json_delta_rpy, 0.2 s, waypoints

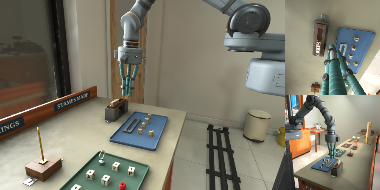R 600 149 122, 7 2 -100, -43 -90 -4, 16. Base. Camera 167 732 342, 49 -82 -30, -85 -53 4

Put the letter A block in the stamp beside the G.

{"arm": {"position": {"x": 42.8, "y": -9.6, "z": -1.0}, "rotation": {"roll": 2.1, "pitch": -1.5, "yaw": -18.5}, "grip": 0.07}, "base": {"forward": 0.2, "left": -0.7, "turn_left": 0.0}}
